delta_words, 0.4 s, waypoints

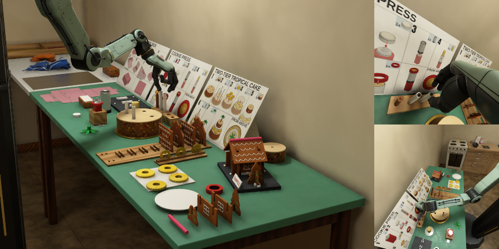R -101 697 2620, 0 100 0, 99 0 -10, 28, tips 19 33 148, 31 79 150, 8 80 150, -13 49 80. Base. Camera 855, 0 32 95, 100 0 0

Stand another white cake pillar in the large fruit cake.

R down 38 ccw 1 close 7t501504499i500496500m500496500r500500500
